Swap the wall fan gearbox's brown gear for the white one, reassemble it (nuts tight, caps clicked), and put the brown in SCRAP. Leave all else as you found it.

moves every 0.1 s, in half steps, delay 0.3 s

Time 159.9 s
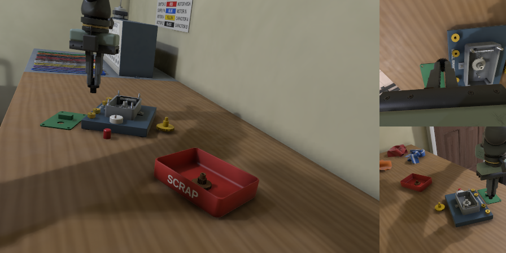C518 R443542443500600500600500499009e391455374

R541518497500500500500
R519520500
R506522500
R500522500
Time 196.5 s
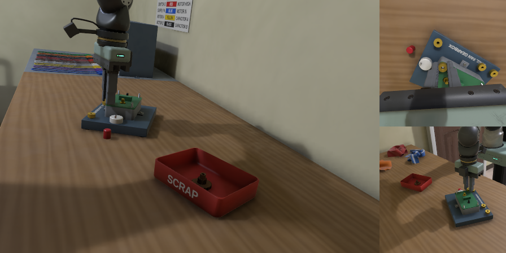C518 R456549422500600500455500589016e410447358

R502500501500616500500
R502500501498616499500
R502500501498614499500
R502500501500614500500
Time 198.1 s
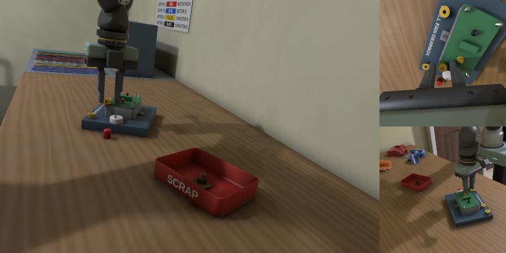C518 R457549422500600500585500553027e400449366

R499500502499384502500
R501500498500384500500
R500500500500386500500
R500498500500386500500
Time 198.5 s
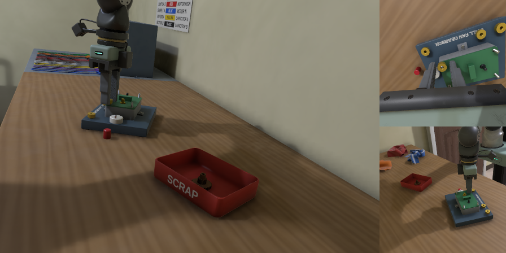C518 R457549423500600500512500599027e406447361

R500500500500384500500
R498500499500384500500
R500502500500386500500
R500502500500386500500
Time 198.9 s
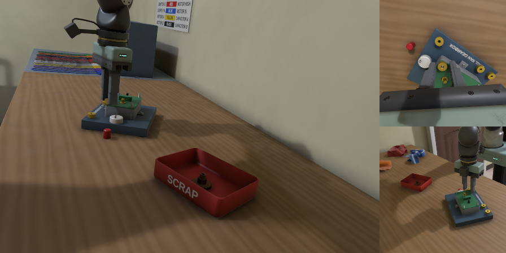C518 R457549423500600500430500571027e412447356

R500500500500384500500
R500500500500386500500
R500500500500386500500
R500500500500384500500
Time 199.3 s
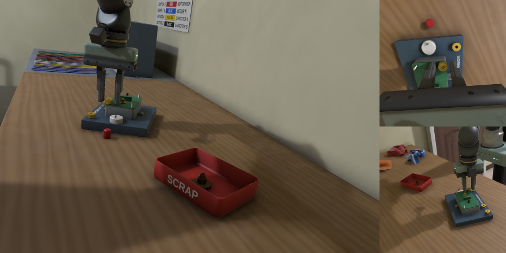C518 R457549423500600500401500490027e418448352

R500500500500386500500
R501500498500386500500
R501500498500392500500
R500502500500434500500
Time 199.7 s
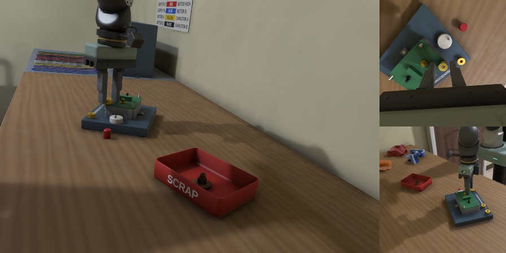C518 R457549423500600500446500416027e424451348

hold
R500498500500498500500
hold
R500500500500500500473
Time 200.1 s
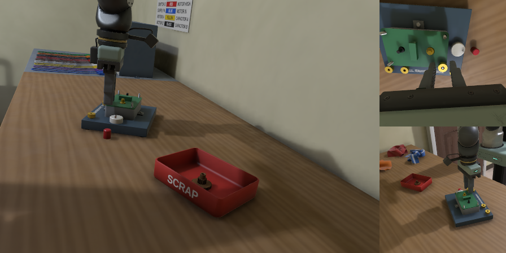C518 R457549422500600500516500401027e429453344

hold
hold
hold
R499500502500508500500
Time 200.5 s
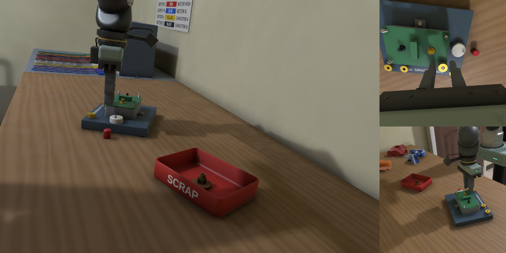C518 R457549422500600500517500402017e429453344

R499500502500550500500
R499500502500592500500
R499500502500610500500
R499500502500612500500
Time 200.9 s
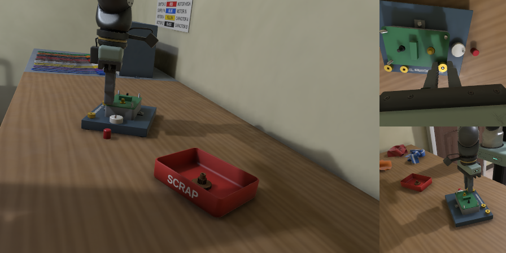C518 R457549422500600500515500401016e429453345

R499500502500612500500
R499500502500614500500
R499500502500614500500
R501500504498614499500
